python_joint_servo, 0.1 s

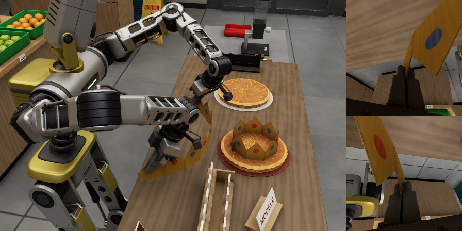R joints 121 21 -128 101 -46 89 30, 339 -144 184, -45 -24 -86, 48 -88 0, 1. L joints 116 33 -125 91 117 -101 9, 403 249 187, -41 31 -86, -60 -80 0, 1. Torso joints 449. Base. Camera 591 -869 892, -20 80 -57, 97 24 -1
right.servo_j([2.118, 0.374, -2.236, 1.764, -0.806, 1.546, 0.523])
right.gripper.move(0.001)
left.servo_j([2.021, 0.578, -2.189, 1.583, 2.050, -1.765, 0.164])
left.gripper.move(0.001)
torso.move(0.449)
base.move(0.000, 0.000, 0.000)

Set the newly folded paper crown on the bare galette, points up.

right.servo_j([2.070, 0.410, -2.204, 1.700, -0.818, 1.583, 0.573])
right.gripper.move(0.000)
left.servo_j([2.056, 0.641, -2.213, 1.677, 2.089, -1.739, 0.278])
left.gripper.move(0.000)
